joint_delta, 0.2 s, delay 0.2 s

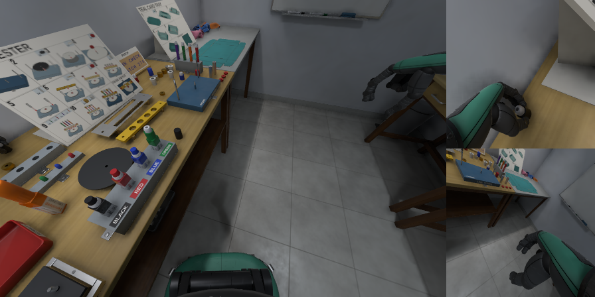R joints 96 93 -69 108 93 -68 4, 492 -422 200, 0 0 -100, 98 20 0, 47, tips 15 16 125, 24 77 125, 6 78 125, -9 41 66, -21 39 60. L joints 105 78 -114 50 93 -35 18, 514 751 26, 6 3 -100, -75 -66 -6, 20, tips 15 -29 124, 24 -63 125, 6 -63 125, -10 -40 61, -21 -40 55. Torso joints 188. Base. Camera 168 -2 426, 63 -2 -78, -3 -100 1

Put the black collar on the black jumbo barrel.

R500501500500500500500499t500500500i500500500m500499500r500500500l500500500 L594609554639380395514485t501487497i499506498m500507497r500499496l500499497 B500500500
